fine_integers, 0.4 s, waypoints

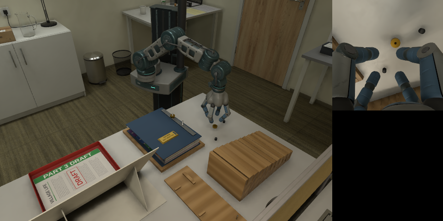R 301 549 845, -1 -1 -100, 4 100 -1, 50, tips 0 -35 158, 35 0 158, 0 34 157, -35 0 157. Base. Camera 1258 832 1597, -69 -41 -59, -51 86 -1
30060,54890,84501,-616,-31339,91,4981,0,-3459,15764,3453,0,15754,0,3422,15706,-3452,0,15742,0,0,0

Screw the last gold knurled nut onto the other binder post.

28891,57580,83523,1426,-31357,36,5023,0,-3502,15760,3464,0,15748,0,3431,15700,-3425,0,15734,3,1,0
